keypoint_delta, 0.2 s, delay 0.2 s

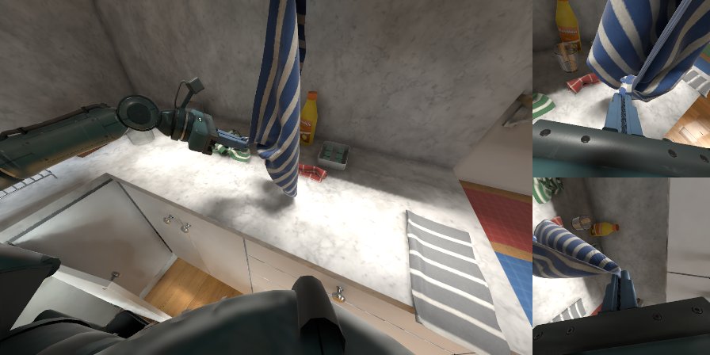R 35 -75 362, 40 56 72, 19 -82 53, 2. L -67 237 392, 81 50 30, 34 1 -94, 4. Base. Head 12 42. Camera 1359, 0 67 74, 100 0 0

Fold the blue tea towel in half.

R500499499500496504498504499 L500500500501501495498501504 B500500500 E501500
